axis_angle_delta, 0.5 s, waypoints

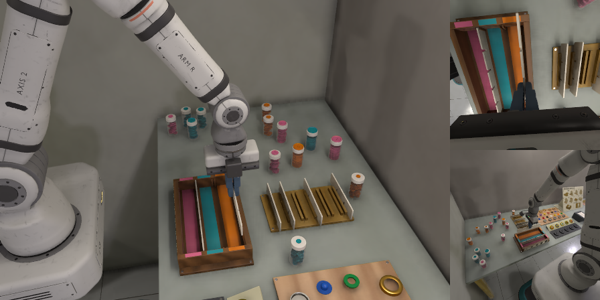R 477 7 88, 1 0 -100, 100 -8 1, 2. Base. Camera 347 -622 704, 14 78 -61, 97 -22 -5

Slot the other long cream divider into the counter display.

position: -3.7 0.3 -1.7; rotation: 0.08 0.99 0.07 0.3; gripper: 0.0
base: 0.0 0.0 0.0
